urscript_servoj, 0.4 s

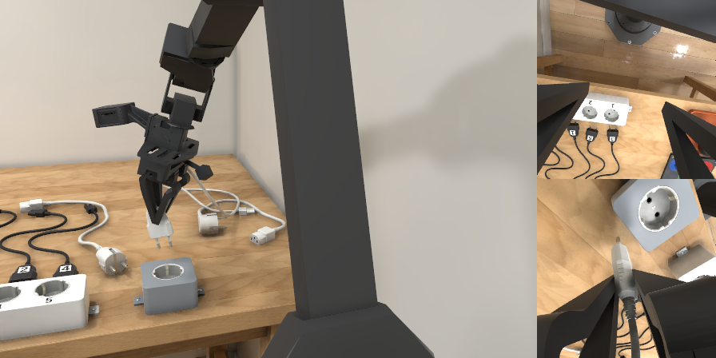R joints 7 22 91 17 64 -71, 507 -356 103, 3 28 -96, -95 31 6, 13. L joints 64 39 38 2 104 65, 285 -3 220, -3 0 -100, -1 100 0, 66. Camera -122 -383 369, 92 -20 -33, -20 -98 2
servoj([0.1302, 0.3890, 1.5811, 0.3033, 1.1237, -1.2459]) # right
rq_move(205) # right
servoj([1.1153, 0.6830, 0.6578, 0.0296, 1.8188, 1.1279]) # left
rq_move(0) # left

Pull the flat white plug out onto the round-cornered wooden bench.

servoj([0.1962, 0.5227, 1.3746, 0.1385, 1.1921, -0.8819]) # right
rq_move(224) # right
